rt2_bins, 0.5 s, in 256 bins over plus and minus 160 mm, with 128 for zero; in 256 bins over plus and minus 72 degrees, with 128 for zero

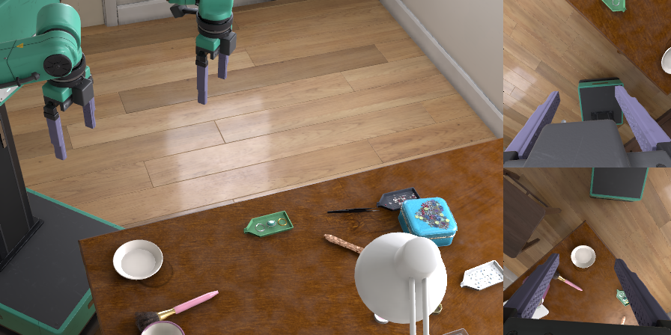R 385 -204 305, 0 0 -100, 0 100 0, 80. L 512 88 260, 0 0 -100, 0 -100 0, 80. Camera 1002 -936 1198, -25 65 -72, 91 41 6

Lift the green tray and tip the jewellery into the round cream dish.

0 128 128 93 128 128 128 0 128 128 93 128 128 128 0
